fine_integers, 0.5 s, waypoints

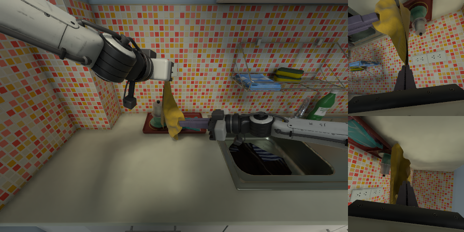R 561 -37 183, 42 86 -30, -90 44 -1, 2. L 618 28 358, 88 -30 -36, 31 95 -1, 2. Base. Head 0 34. Camera 158 0 493, 82 0 -57, 0 -100 0
56093,-3696,18319,-10350,16504,7515,181,61847,2838,35850,3016,19213,-2230,178,0,0,0,7,6012

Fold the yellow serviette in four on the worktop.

56812,-6263,19963,-12127,16901,7545,289,62071,3610,35341,-173,20485,-415,248,-1,-8,-2,7,6026
